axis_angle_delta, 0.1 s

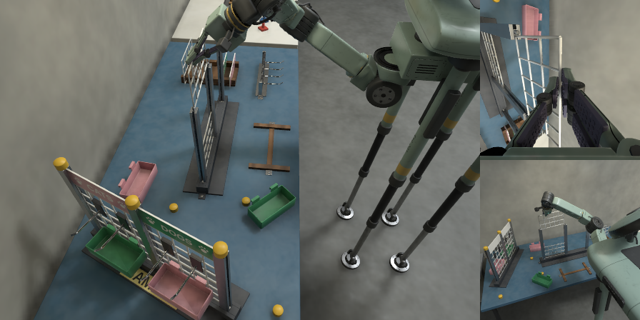R 802 235 471, 71 -5 -70, 70 6 71, 4. Base. Camera 598 973 931, 8 -66 -75, -99 -12 0

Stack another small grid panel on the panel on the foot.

position: -0.1 -0.4 -0.3; rotation: 0.99 -0.13 0.00 2.1; gripper: 0.0
base: 0.0 0.0 0.0
